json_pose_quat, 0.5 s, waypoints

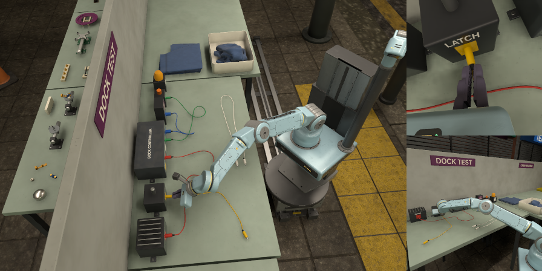R 878 -88 53, 61 -52 -60, -66 -75 -1, 5. Base. Camera 1161 560 1297, -37 -52 -77, -78 62 -5
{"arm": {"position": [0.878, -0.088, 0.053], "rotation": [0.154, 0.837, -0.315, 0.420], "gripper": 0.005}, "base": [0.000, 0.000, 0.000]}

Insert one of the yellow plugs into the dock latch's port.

{"arm": {"position": [0.878, -0.089, 0.052], "rotation": [0.156, 0.836, -0.316, 0.420], "gripper": 0.025}}
